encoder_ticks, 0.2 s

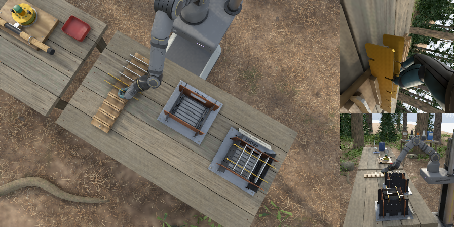R joints 7 47 13 100 70 -49 -106, 579 -109 837, 0 -77 -64, 100 0 0, 0, tips 12 36 104, 18 44 105, 3 45 104. Torso joints 526. Base. Camera 695 234 1919, -12 -7 -99, -50 86 0
2130,2581,2198,3182,2849,1490,844,0,12,36,104,18,44,105,3,45,104,526,0,0,2048

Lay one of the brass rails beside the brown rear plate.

2132,2559,2202,3189,2866,1493,824,0,18,68,84,15,22,93,4,35,99,526,0,0,2048
